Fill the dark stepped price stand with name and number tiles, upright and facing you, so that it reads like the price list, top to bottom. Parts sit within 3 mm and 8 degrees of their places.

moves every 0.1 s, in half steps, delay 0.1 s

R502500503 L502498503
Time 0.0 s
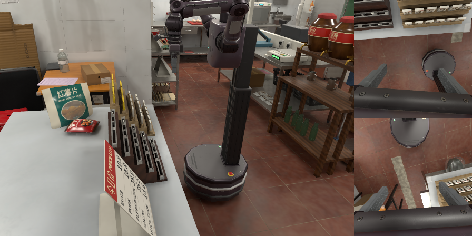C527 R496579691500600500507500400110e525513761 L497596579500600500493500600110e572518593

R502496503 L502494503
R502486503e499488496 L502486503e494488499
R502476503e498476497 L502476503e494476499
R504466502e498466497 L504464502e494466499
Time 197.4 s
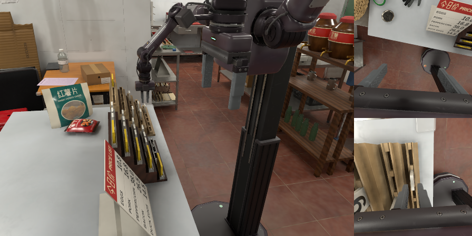C527 R455663622500600499597500524019e504535632 L522550381500600500466500594110e591473413

R503508500
hold
R503498500
hold
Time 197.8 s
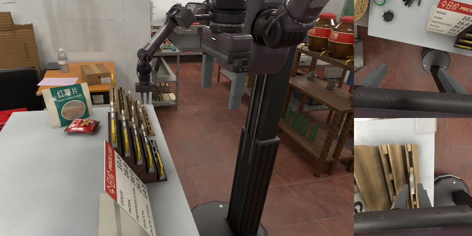C527 R455665623500600499597500524019e502536631 L522550381500600500466500594110e591472413

hold
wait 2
R502498496
hold
hold
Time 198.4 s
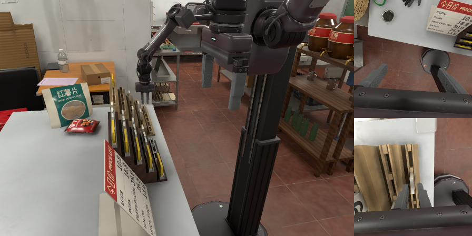C527 R455664622500600499597500523019e502536631 L522550381500600500466500594110e591473413

R503500498
R500506497
R500514497
R502522499
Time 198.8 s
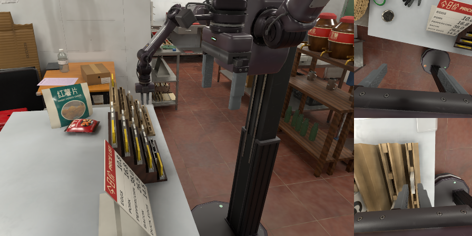C527 R455666622500600499597500523019e502537631 L522550381500600500466500594110e591473413

R502526499
R503522500
R502514499
hold
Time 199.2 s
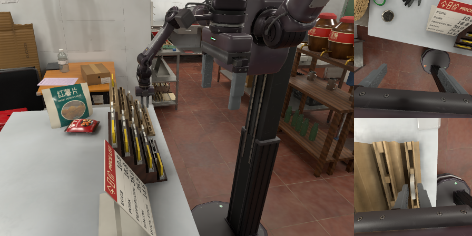C527 R455671622500600499597500523019e499540628 L522550381500600500466500594110e591473413

hold
R503498500
hold
R503498500500500500481
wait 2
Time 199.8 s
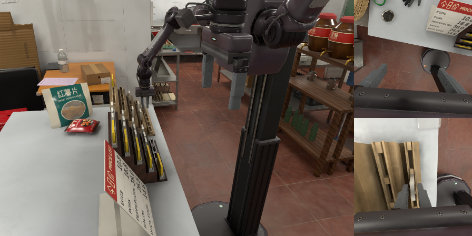C527 R455671622500600499597500523019e499540628 L522550381500600500466500594110e591473413

hold
hold
hold
hold
R502488499
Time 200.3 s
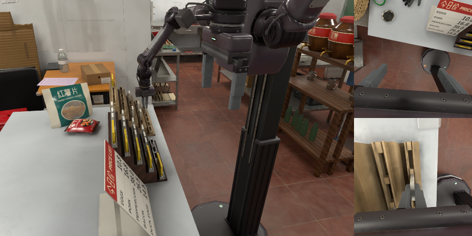C527 R455671622500600499597500523007e499540628 L522550381500600500466500594110e591473413

R502476499
R501460502
R503450498
R507448474
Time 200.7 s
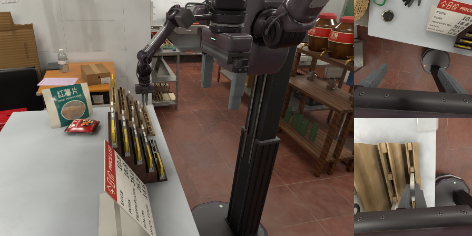C527 R454665622500600500597500523007e501538630 L522550381500600500466500594110e591473413

R513454449
R518470425
R521484407
R524494400
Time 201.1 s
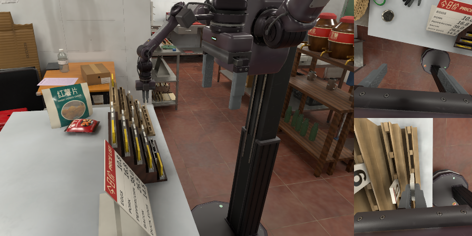C527 R457657612500600499597501523007e505534633 L522550381500600500466500594110e591473413

R524498400e463506476
R525500402
R522498402
R526500403
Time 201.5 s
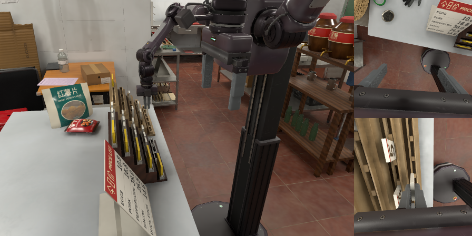C527 R462657587500600500597500523007e499535629 L522550381500600500466500594110e591473413

R524500400
R525500402
R524500400
R522500402e450518435
